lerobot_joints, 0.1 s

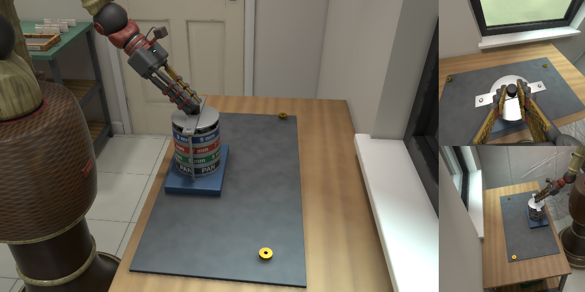R joints -22 -19 53 123 -124 31 -29, 496 58 237, 71 -18 -68, -22 -98 3, 25. Torso joints 287. Base. Camera 696 -813 709, -12 81 -57, 99 13 -3
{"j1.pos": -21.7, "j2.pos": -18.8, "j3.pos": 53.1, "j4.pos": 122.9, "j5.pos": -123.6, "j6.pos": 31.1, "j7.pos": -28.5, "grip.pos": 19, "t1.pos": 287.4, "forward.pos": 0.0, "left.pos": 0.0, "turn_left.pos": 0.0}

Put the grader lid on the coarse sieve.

{"j1.pos": -21.8, "j2.pos": -18.5, "j3.pos": 55.0, "j4.pos": 121.8, "j5.pos": -125.1, "j6.pos": 31.8, "j7.pos": -26.8, "grip.pos": 0, "t1.pos": 287.4, "forward.pos": 0.0, "left.pos": 0.0, "turn_left.pos": 0.0}
